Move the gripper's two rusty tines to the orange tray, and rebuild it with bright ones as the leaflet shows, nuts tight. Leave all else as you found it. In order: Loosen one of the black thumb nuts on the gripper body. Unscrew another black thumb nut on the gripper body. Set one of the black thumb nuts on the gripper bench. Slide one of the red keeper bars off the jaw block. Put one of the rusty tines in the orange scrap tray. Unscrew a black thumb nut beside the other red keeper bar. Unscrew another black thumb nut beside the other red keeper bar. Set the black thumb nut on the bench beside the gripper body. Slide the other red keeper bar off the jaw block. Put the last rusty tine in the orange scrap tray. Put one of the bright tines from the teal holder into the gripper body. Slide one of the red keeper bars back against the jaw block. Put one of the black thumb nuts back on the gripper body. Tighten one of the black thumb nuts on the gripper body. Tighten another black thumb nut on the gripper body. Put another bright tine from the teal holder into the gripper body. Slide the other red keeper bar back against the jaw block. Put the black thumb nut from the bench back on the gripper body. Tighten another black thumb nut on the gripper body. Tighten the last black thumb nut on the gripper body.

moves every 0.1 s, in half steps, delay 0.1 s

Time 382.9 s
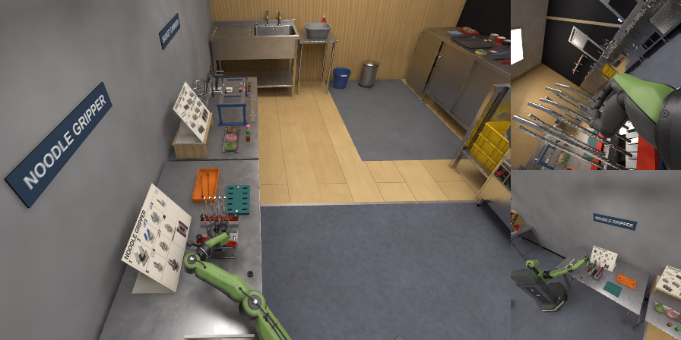C540 R456744452499501600600500501000t517538607i519553608m507545564r489543556e491768370

R501502495496500500500
R501502495495500499500
R501502495496500500500
R500502493496500500500
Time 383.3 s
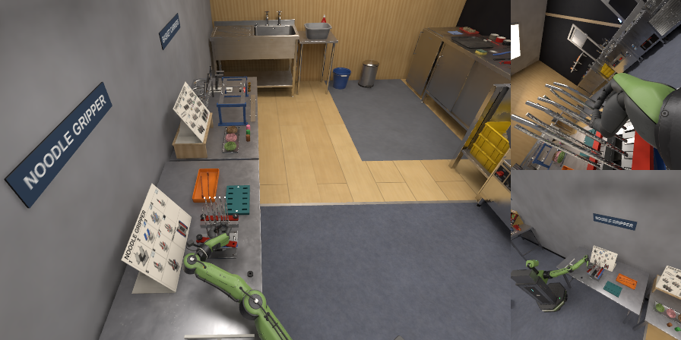C540 R457745451499504600600500501000t517537607i519553608m507545564r489543556e492768371

R500502493496500500500
R501502495
R501500497497500499500
hold
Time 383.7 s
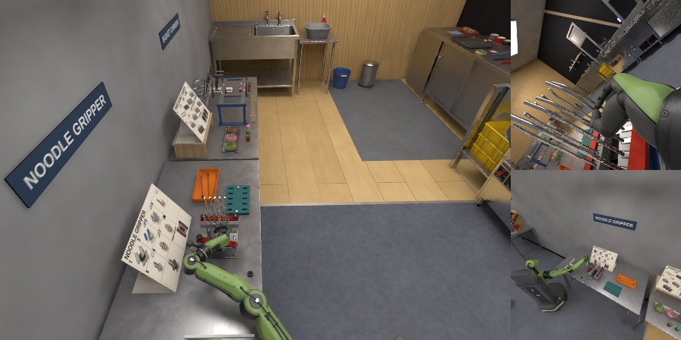C540 R457745450499507600600500501000t517537607i519553608m507545564r489543556e492768371

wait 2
Rt500502499i500498499
Rt499500500i500499500
Rt500498500i500502500
Rt500497500i499503500
Rt500496500i499505500m500500501
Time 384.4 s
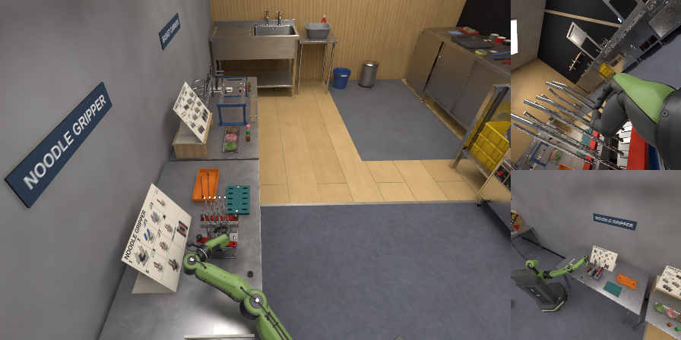C540 R457745450499507600600500501000t517536607i519554608m507545564r489543556e492768371

Rt500498500i499506500m500498504r500498504
Rm500499507r500499505
Rm500499507r500499505
R499496491500502500500m500500506r501499505
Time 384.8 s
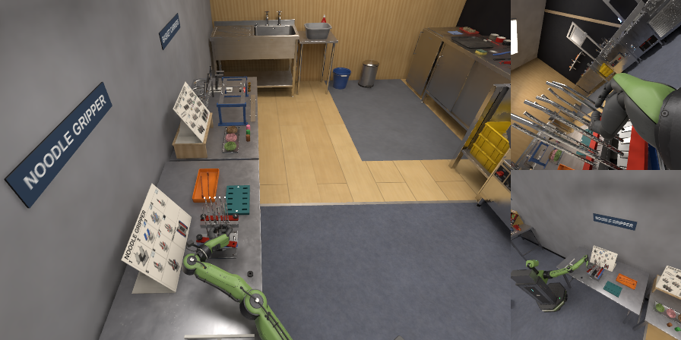C540 R457745450499507600600500501003t517534607i518561609m507543570r489542561e492768371

R500490477500504500500i500499499m500500502r501499504
R501482467501504502500m500500502r500499503
R502474468503504501500
R500474477507504500500r500500501
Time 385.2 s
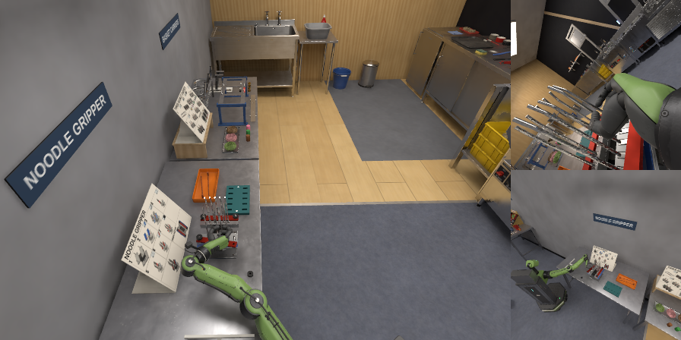C540 R457742444501506600600501499003t517534607i518560608m507543573r490540565e493766370

R500480484511504498500
R499488491509504499500
hold
R502498499503502501500
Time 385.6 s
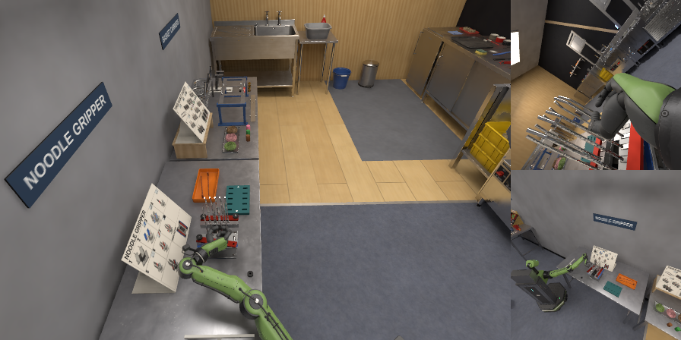C540 R457739442504501600600500496003t517534607i518560608m507543574r490541566e492765369

hold
R500500500500500500500
hold
hold
R495466491505494501500
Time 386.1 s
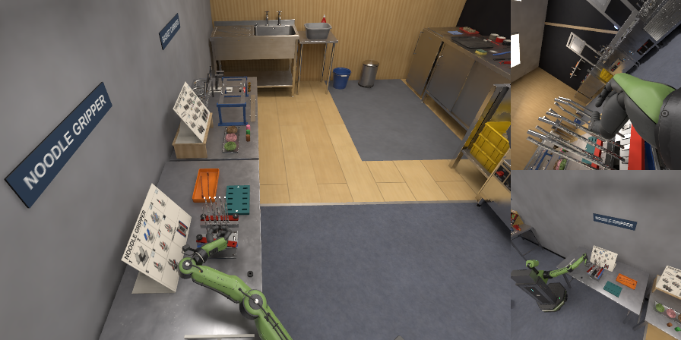C540 R457739442504500600600500496003t517534607i518560608m507543574r490541566e492765369

R492432482511488503500
R491408473515484502500
R490412471514484501500
R491432477512486500500
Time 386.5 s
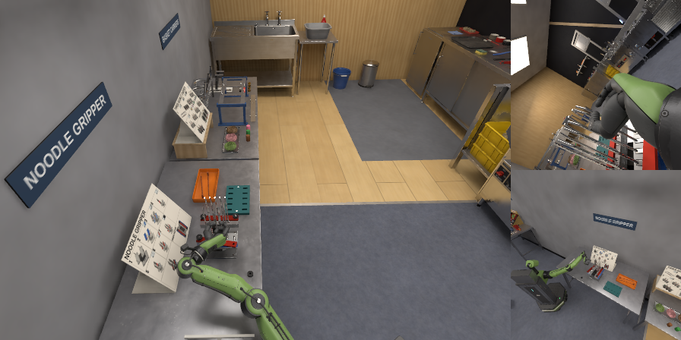C540 R454721437493490599600501507003t517534607i518560608m507543574r490541566e494758368

R495454484507490500500
R498478492
hold
hold
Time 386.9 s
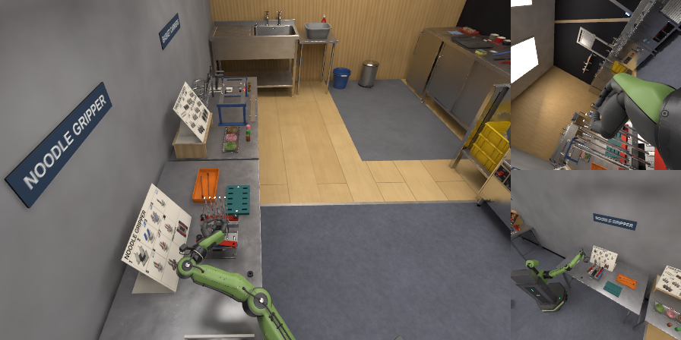C540 R454717435490488599599501511003t517534607i518560608m507543574r490541566e495755367

hold
R500498500
R500496500
R500490500e500490500
R500482500e498482501
R499476498e498476501
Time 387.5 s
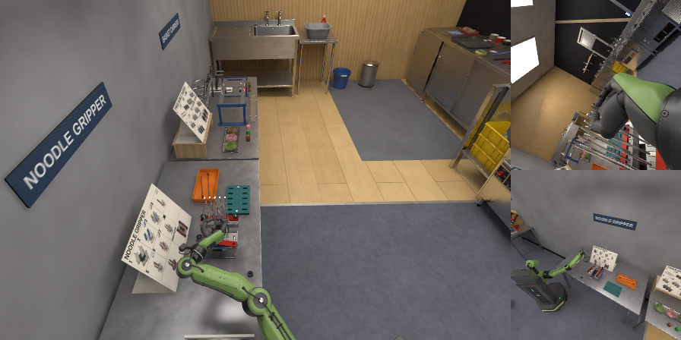C540 R454715436490488599599501510003t517534607i518560608m507543574r490541566e495753367

R499472498e500472500
R500464500e500464500
R500456500e500458500
R500450500e500452500
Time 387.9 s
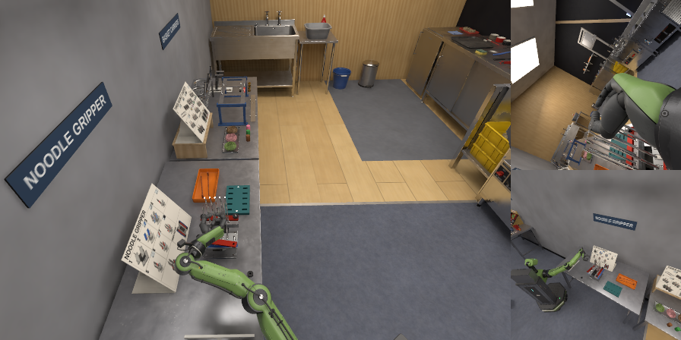C540 R454708436490488599599501510003t517534607i518560608m507543574r490541566e495746367

R500444500e501450497
R500440500e501448497
R499442498e501450497
R499448498e500452500
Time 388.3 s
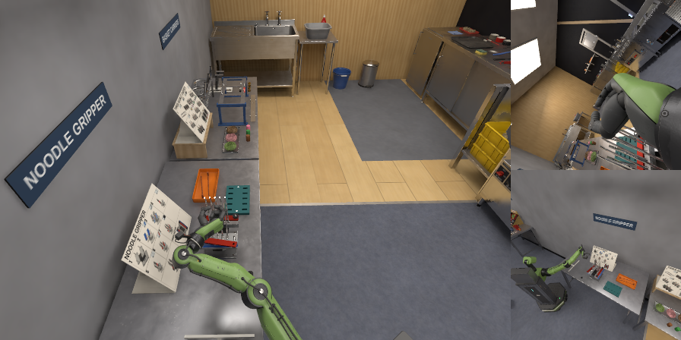C540 R454696435489488599599501511003t517534607i518560608m507543574r490541566e495735367

R497450499e500452500
R498450501e500454500
R498452501e500454500
R498452501e500454500
